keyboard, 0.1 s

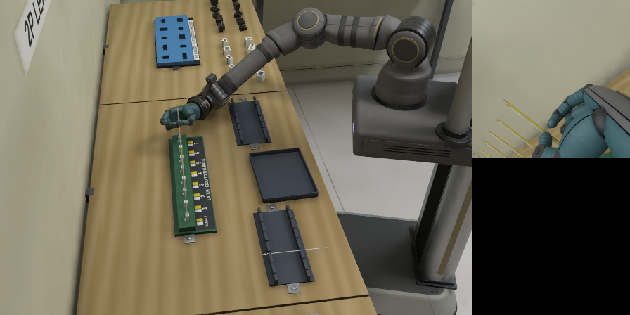R -140 750 1047, 13 -15 -98, -99 4 -14, 3, tips 16 28 90, 15 50 91, 6 36 60. Base. Camera 1647, 0 63 78, 100 0 0

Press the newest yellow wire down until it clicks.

> z2
